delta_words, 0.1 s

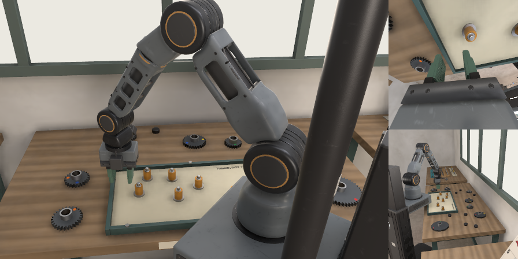R -193 614 776, -1 100 1, 100 1 -1, 39. Base. Camera 710, 1 51 86, 100 -2 0

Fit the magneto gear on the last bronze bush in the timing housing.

R left 55 down 9 near 28 ccw 16 tipright 1 open 10 B500500500
